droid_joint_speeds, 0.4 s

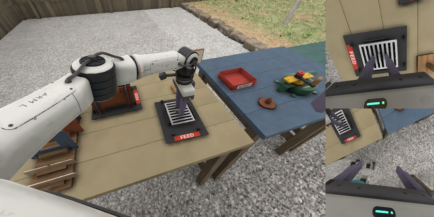R joints -22 134 41 104 -49 90 -142, 394 -286 1170, 0 0 -100, 0 -100 0, 128. L joints 82 2 -95 41 -91 81 -21, 595 56 860, -1 0 -100, 87 49 -1, 40. Torso joints 386. Head 15 48. Camera 146 20 1353, 65 17 -74, 26 -97 0

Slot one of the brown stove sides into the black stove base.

[0.00, 0.00, 0.00, 0.00, 0.00, 0.00, 0.00, 0.00, 0.19, 0.10, 0.06, 0.20, 0.06, 0.18, 0.09, 0.69, 0.000, 0.00, 0.00]
